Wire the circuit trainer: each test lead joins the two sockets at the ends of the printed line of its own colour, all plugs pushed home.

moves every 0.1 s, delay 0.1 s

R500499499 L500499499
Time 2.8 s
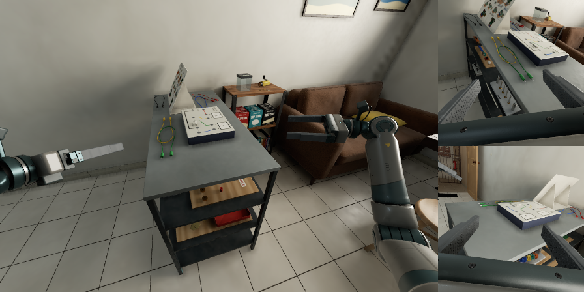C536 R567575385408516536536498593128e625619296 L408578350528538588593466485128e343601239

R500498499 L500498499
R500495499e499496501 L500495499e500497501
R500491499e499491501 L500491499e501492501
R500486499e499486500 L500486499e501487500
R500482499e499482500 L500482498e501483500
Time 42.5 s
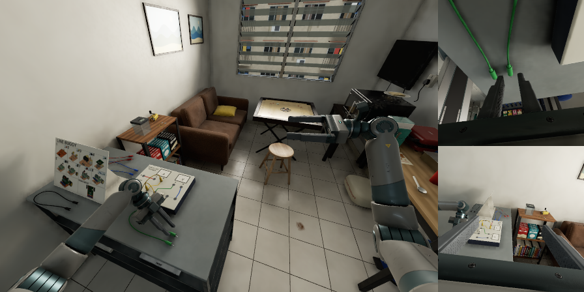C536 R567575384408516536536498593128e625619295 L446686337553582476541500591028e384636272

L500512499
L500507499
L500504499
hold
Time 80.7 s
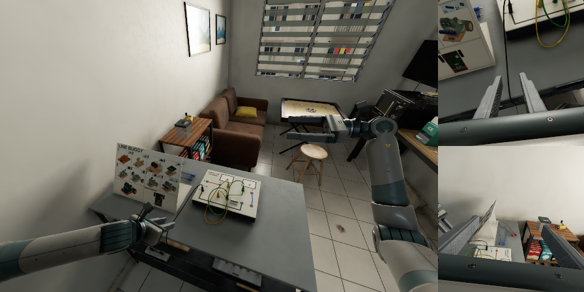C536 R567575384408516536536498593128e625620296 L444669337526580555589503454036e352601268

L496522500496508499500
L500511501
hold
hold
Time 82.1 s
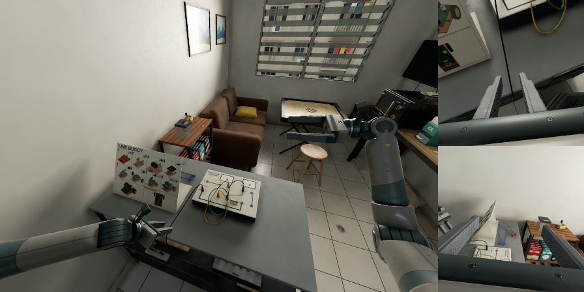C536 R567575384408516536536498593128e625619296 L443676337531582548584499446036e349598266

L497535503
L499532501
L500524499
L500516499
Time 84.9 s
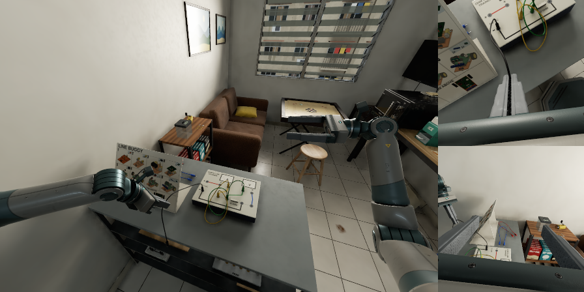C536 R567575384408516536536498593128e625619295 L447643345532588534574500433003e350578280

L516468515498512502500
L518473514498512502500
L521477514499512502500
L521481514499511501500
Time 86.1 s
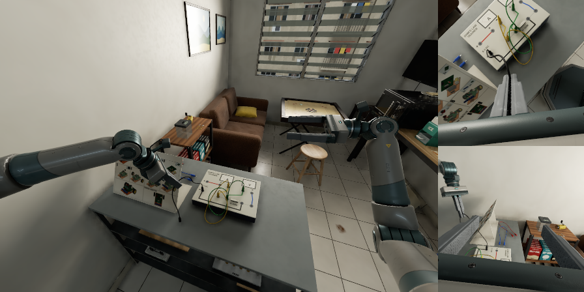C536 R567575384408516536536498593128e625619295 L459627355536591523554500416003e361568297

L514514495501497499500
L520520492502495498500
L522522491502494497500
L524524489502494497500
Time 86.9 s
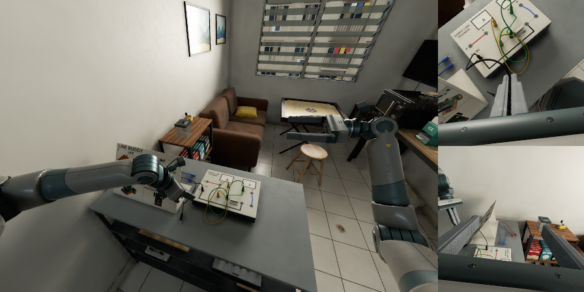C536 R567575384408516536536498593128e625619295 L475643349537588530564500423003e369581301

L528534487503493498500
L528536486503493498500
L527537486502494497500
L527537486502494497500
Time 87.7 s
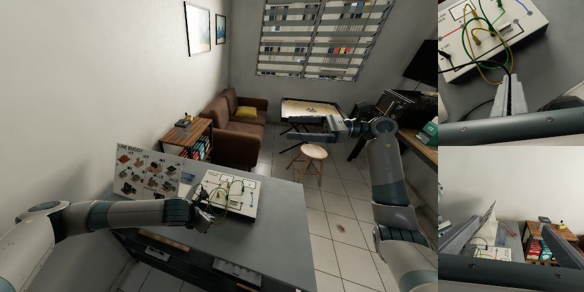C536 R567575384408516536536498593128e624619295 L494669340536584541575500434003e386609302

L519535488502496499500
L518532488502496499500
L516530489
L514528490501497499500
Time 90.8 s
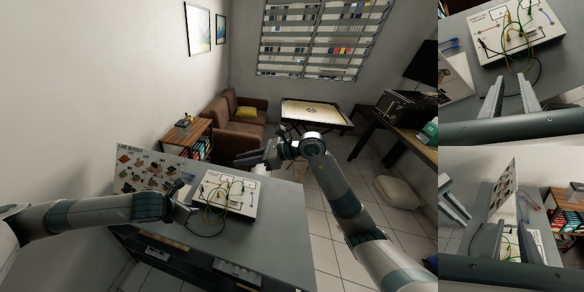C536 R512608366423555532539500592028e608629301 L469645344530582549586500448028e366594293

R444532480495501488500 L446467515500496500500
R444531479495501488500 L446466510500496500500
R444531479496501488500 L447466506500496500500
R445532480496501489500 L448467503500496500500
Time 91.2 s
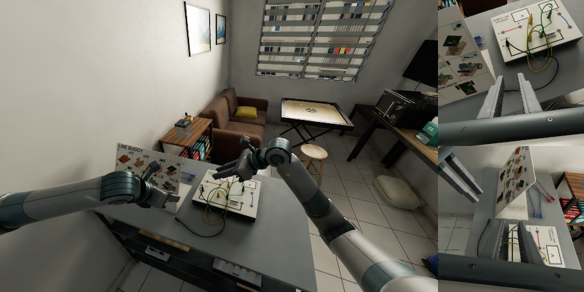C536 R494618360431566529540500592028e596631307 L453635348528582550588500452028e357585286

R446534480495501489500 L450467502500496500500
R448536481495501489500e445507509 L451467503500496500500
R451541483496501490500e450510502 L452467505500496500500
R455545486497500492500e458513494 L452467507500496500500
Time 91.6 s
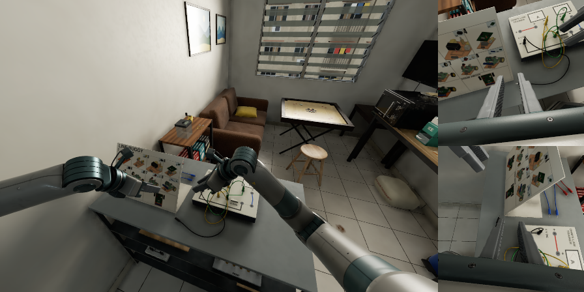C536 R475631354441576526541500591028e578633312 L435623350525582551590499456028e346574273

R463550489e471517486 L454468510501496500500
R469554492 L457469511501496500500
R477558495 L462473511
R483560498 L468476509500498500500
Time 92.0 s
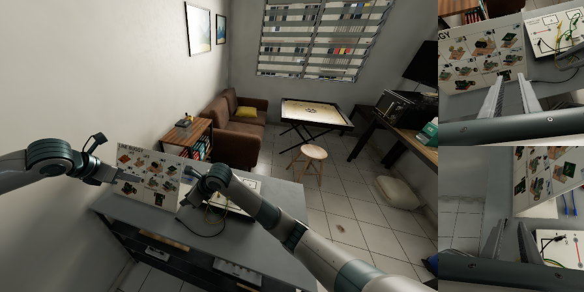C536 R461652350446580524541500591028e566640306 L417611354523582553592499461028e340565260

R488559501 L480485506
R492557502 L491492503500499501500
R495550502
R497542502
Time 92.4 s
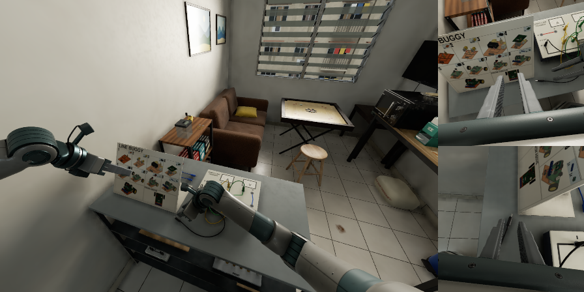C536 R457670351446580524540500591028e565644300 L411608356523582553592499462028e339564258

R499527501
hold
hold
hold
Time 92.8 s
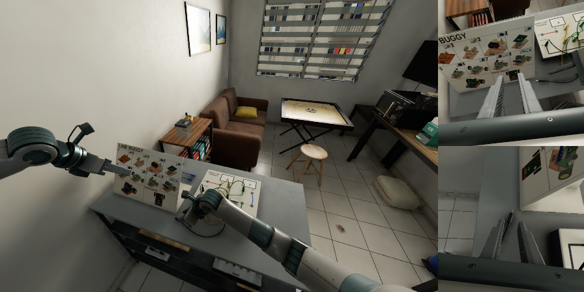C536 R456679351445580524540500591028e566647296 L411608356522582553592500462028e339564258

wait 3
R501498499 L503499498
R502497499
L503499499
hold
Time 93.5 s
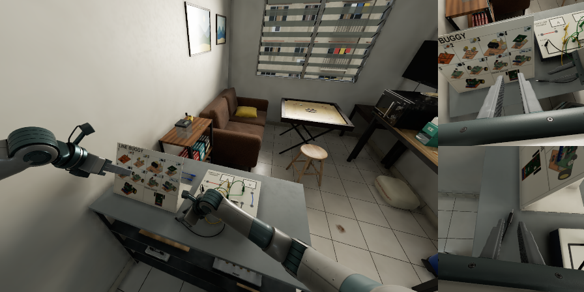C536 R456679351445580525541500591028e566647296 L412608355522582553592500462028e339564258

R501499499
hold
hold
R500499499502498499500
R500499499505494498500
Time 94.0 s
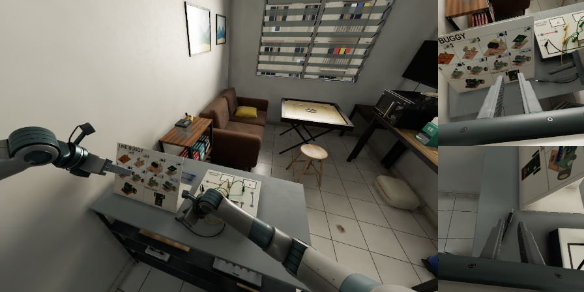C536 R456679351445580525540499592028e566647297 L412608356522582553592500462028e339564259

R500498499509489496500
R500497499512485494500
R500496499513483494500
R499496499513482493500
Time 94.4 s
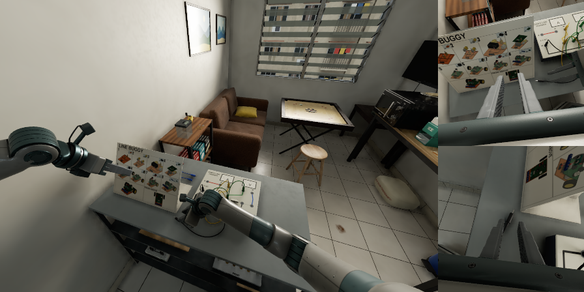C536 R456678351446580526528487595028e567645299 L412608356522582553592500462028e339564259

R500497499513482493500
R499497499513482493500e503490512
R500497498513482493500
R499497498513482493500
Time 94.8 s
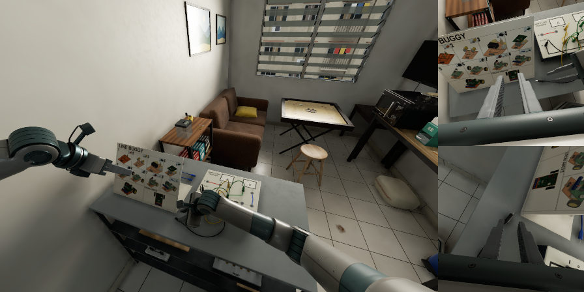C536 R455678351447581527502469595028e569641305 L412608356522582553592500462028e339564259

R499497499513482493500
R499497499513483493500
R500497499513483493500
R500497499513482493500
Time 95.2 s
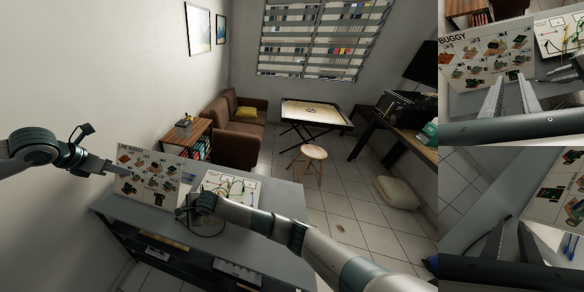C536 R455677351448581529481456588028e570638308 L412608356522582553592500462028e339564259

R499497499513482492500
R499497499513482492500
R499497499513482492500
R499497499513482492500
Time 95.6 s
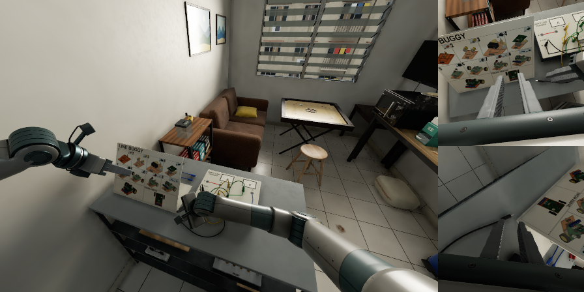C536 R454676351450581531456445571028e571632314 L412608356522582553592500462028e339564259

R499497499513482492500
R499497499512482492500
R499497499512483492500
R499498499512483492500
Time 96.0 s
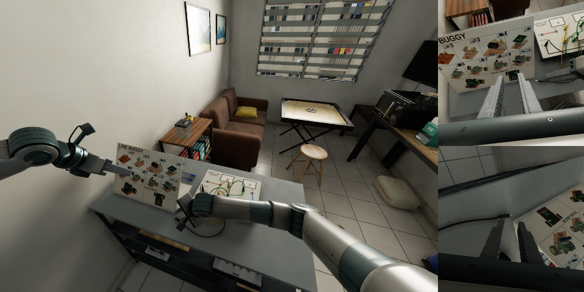C536 R453676351450581532439441553028e571628318 L412608356522582553592500462028e339564259

R498498499512482492500
R498499499512482492500
R498498499512482491500
R499499499512482491500
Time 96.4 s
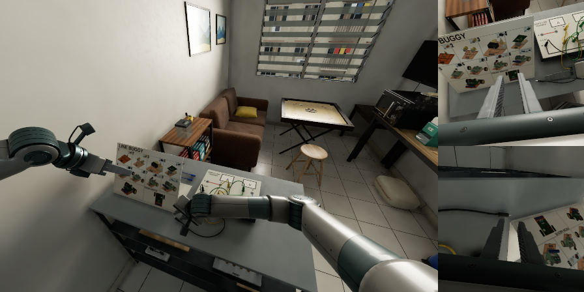C536 R453676351451580534424442529028e570622322 L412608355522582553592500462028e339564258

R499499499512482491500
R499500500512482491500
R499500499512483491500
R499500500512483491500
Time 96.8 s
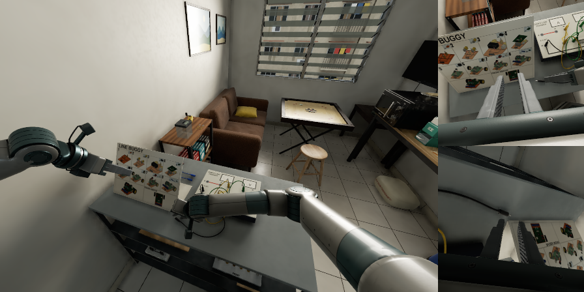C536 R452676351453581535414448503028e569617326 L412608355522582553592500462028e339564258

R499500500512482491500
R499501500512482491500
R500501500512482491500
R500501499512483491500
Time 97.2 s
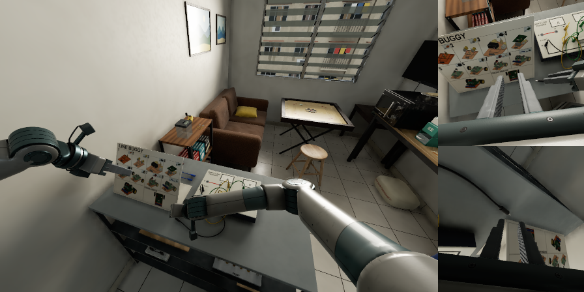C536 R451676351454580537412461474028e566610331 L412608355522582553592500462028e339564258

R500501500512482491500
R500501499511482490500
R500501500511482490500
R500501499511483490500
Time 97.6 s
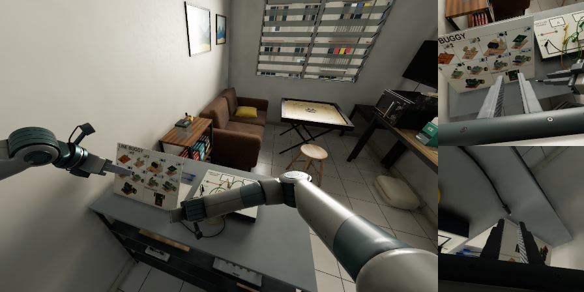C536 R451677351455580539416477450028e563604334 L412608355522582553592500462028e339564258

R501502499511483490500
R501501500511483490500
R500501500510485491500
R500500500508488493500
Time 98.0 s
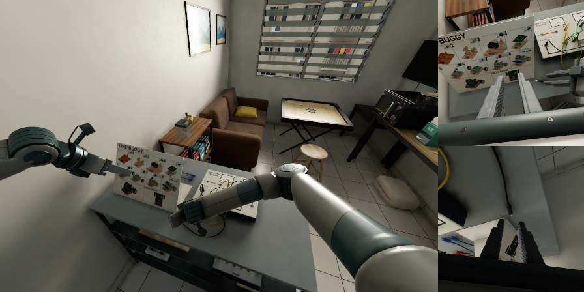C536 R451678352456580540425492434028e561600336 L412608355522582553592500462028e339564258

R501500499505492496500
hold
hold
hold
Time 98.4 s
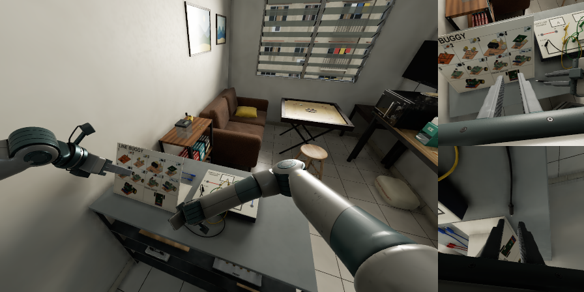C536 R450678352456580541432500427028e559596337 L412608355522582553592500462028e339564258

R500508501500496500500
R498517504500491500500
R498524505500488500500
R499525504500488500500
R500521502500491500500
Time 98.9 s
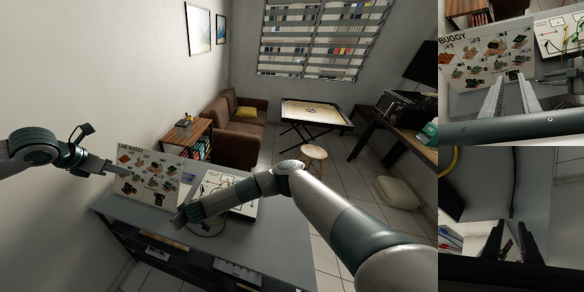C536 R450683353453580537438500422028e560597337 L412608355522582553592500462028e339564258

R500517500
R500511499
R501507499
R501503499
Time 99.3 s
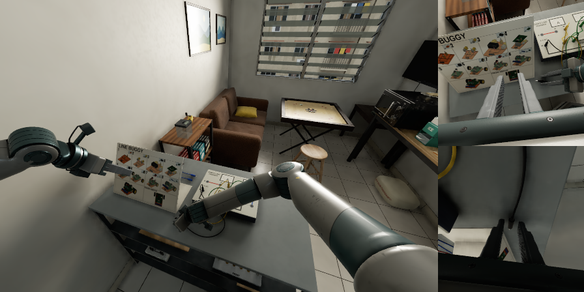C536 R449690354450580533444500417028e559599336 L412608355522582553592500462028e339564258

R501502499
hold
hold
hold
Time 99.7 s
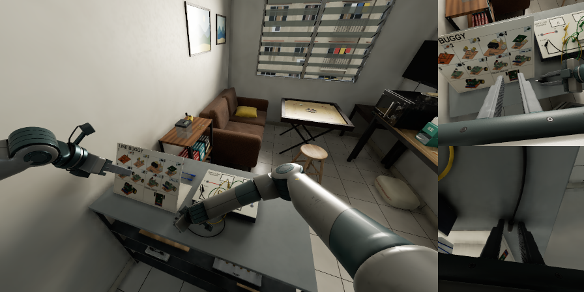C536 R449691354450580533444500417028e559600336 L412608355522582553592500462028e339564258

R501499499500500500472
hold
hold
hold
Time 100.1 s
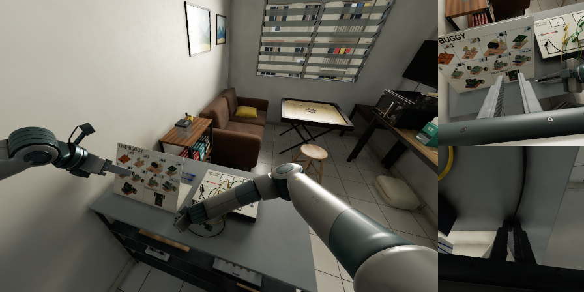C536 R449691354450580533444500417011e559600336 L412608355522582553592500462028e339564258

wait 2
R501492499
R501485500500501500500
R501475500498504502500
R501469499495507504500
R501464499492511507500
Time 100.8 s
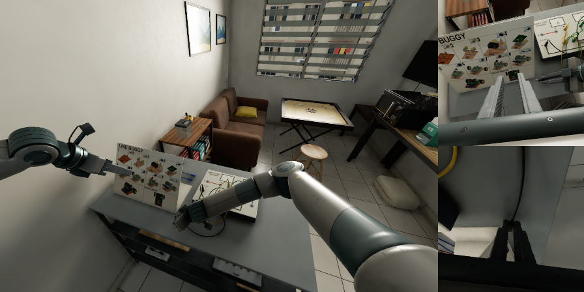C536 R449686354450580533442498419011e561596337 L412608355522582553592500462028e339564258

R501463499490515509500
R501463499488517510500
R501464499488517510500
R502463500488517510500
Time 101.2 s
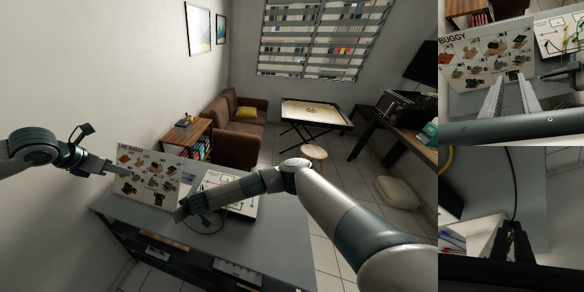C536 R449673354448579533429482431011e566595338 L412608355522582553592500462028e339564258

R504463499488517511500
R508464500487518511500
R511465501487517511500
R515467503487517510500
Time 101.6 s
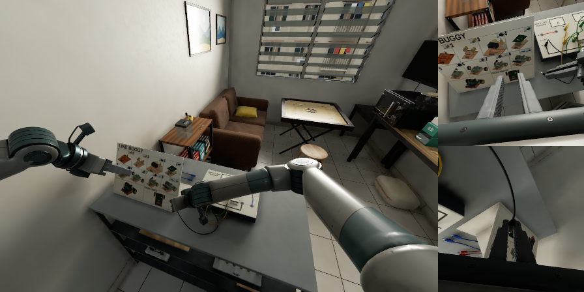C536 R450662354445577532421466449011e571595337 L412608355522582553592500462028e339564258

R519469503487517510500
R524473504486517510500
R528477504486517510500
R531482505486516510500
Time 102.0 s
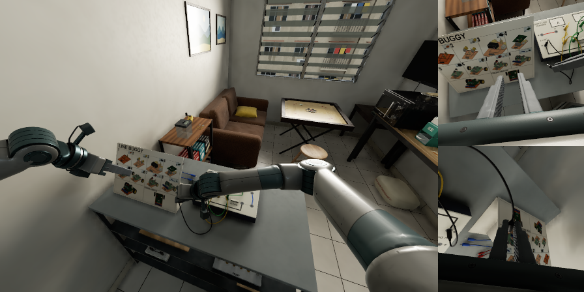C536 R457650355442576531418448476011e583595335 L412608355522582553592500462028e339564258

R533487505486516510500
R535491506486516510500
R535494506486517511500
R536496506486516510500
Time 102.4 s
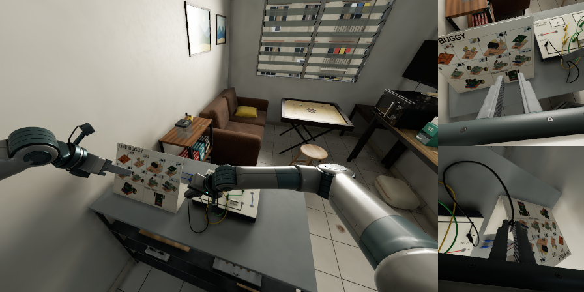C536 R469646358440574530423436503011e596598330 L412608355522582553592500462028e339564258

R536497506486516510500e536504482
R536498506485516510500
R536499506485516510500
R536500506485516510500
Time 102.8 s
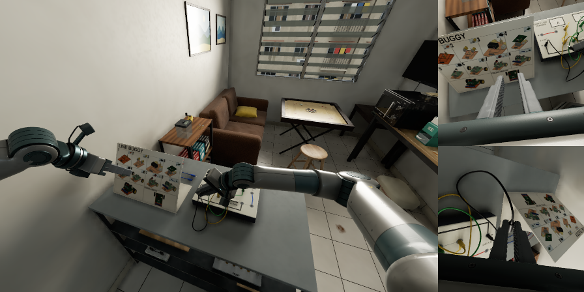C536 R479645360437572530433431526011e605599325 L412608355522582553592500462028e339564258

R536499507485515510500
R536499507485515510500
R536499506484515509500
R536499506484515509500
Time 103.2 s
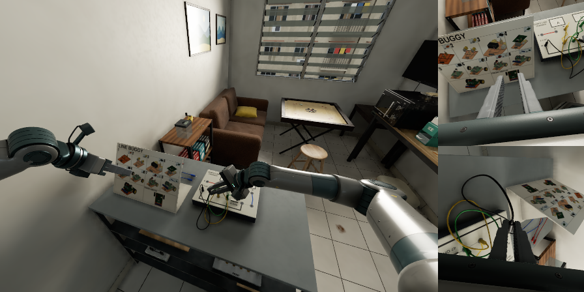C536 R493645363434569528451431553011e620600316 L412608355522582553592500462028e339564258

R536499506484515509500
R536500506484515509500
R536500507484515510500
R536503506484515509500e523493481
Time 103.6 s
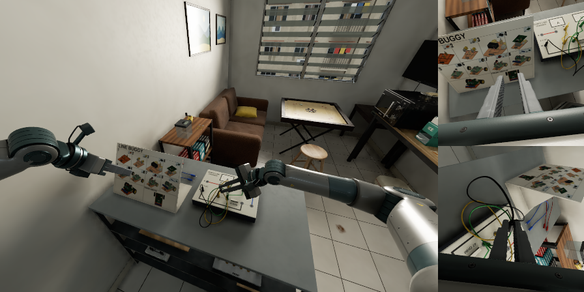C536 R506646365431568527470440574011e629598308 L412608355522582553592500462028e339564258

R535505506484515509500
R534509506484515509500
R533513506483514509500
R530517505483514509500
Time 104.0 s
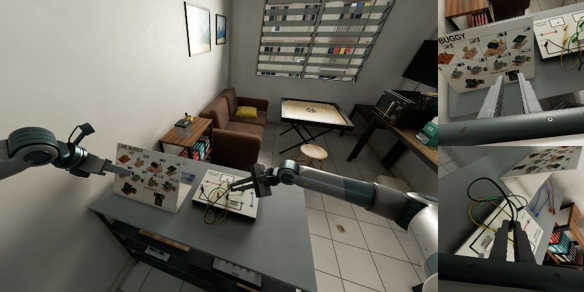C536 R516647368429565527488452587011e635597303 L412608356522582553592500462028e339564258

R527521505483514509500
R522526503483514509500
R518530502483514509500
R513533501483514508500
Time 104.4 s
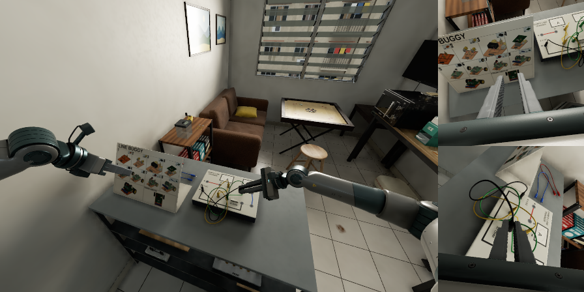C536 R526655370427563525508471595011e639598297 L411608356522582553592500462028e339564258

R509532501483514508500
R505528500485512507500
R503522500489509506500
R501513500493505503500
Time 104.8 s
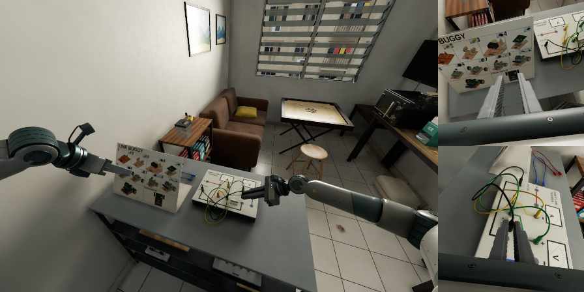C536 R530666370424561525526493596011e638604294 L411608356522582553592500462028e339564258

hold
R500500499499501500500
hold
hold
